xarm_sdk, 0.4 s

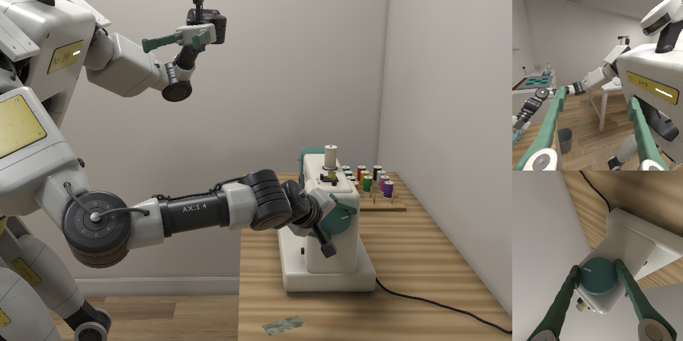R 752 -155 208, 53 71 -46, -65 -1 -76, 69. L 369 86 577, -36 -93 -7, -93 36 -10, 124. Camera 557 -1256 709, 1 95 -33, 100 -1 0
right.set_servo_cartesian([752.5, -155.5, 207.9, -121.6, 27.5, -52.2])
right.set_gripper_position(470)
left.set_servo_cartesian([368.6, 85.8, 576.5, -124.0, -82.8, -167.2])
left.set_gripper_position(850)

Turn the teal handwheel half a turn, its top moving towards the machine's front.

right.set_servo_cartesian([751.0, -156.4, 207.1, -107.1, 16.5, -47.1])
right.set_gripper_position(379)
left.set_servo_cartesian([368.8, 85.8, 576.5, -123.9, -82.8, -167.3])
